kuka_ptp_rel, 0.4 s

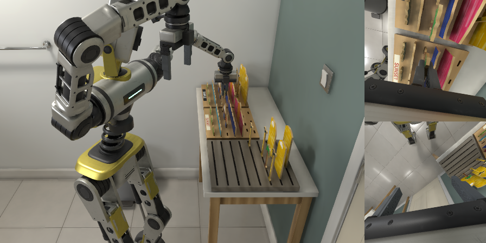R joints 155 11 -102 84 -28 100 -109, 279 1 558, 0 0 -100, 0 100 0, 110. L joints 50 109 -88 76 113 -59 -101, 172 683 136, 0 0 -100, 88 48 0, 6. Torso joints 460. Base. Camera 711 -759 927, -41 74 -54, 88 48 -1

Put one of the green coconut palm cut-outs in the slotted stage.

L: PTP_REL {A1 -0.05, A2 -0.95, A3 -1.50, A4 -0.53, A5 0.51, A6 1.54, A7 -0.27}
L: GRIP(0.3)
